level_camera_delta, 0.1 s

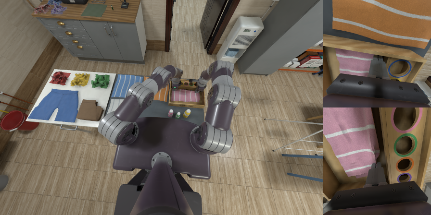R 317 861 489, 0 100 -1, 8 1 100, 3. L 113 860 514, 0 100 0, 9 0 100, 2. Base. Camera 1710, 0 93 36, 100 0 0

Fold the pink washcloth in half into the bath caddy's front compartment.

R500501503500500500515 L500501501500500500515 B500500500
